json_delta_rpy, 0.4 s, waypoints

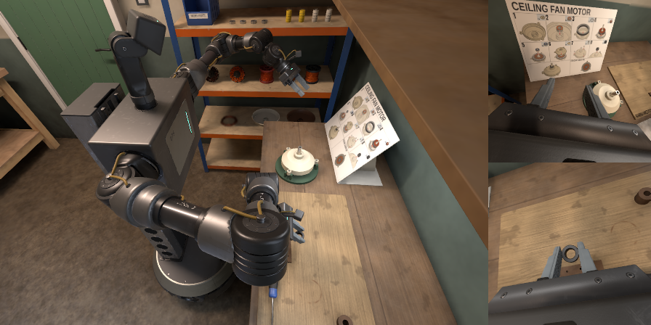R 542 -209 896, 65 -2 -76, -3 -100 0, 30. L 576 406 1077, 71 -33 -62, -42 -91 1, 56. Base. Camera 421 -573 1628, -10 68 -73, 99 10 -4

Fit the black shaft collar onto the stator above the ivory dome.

{"right": {"position": {"x": 8.6, "y": 148.7, "z": 41.9}, "rotation": {"roll": 0.0, "pitch": 0.3, "yaw": 12.2}, "grip": 0.00}, "left": {"position": {"x": -0.2, "y": -0.5, "z": 0.2}}}
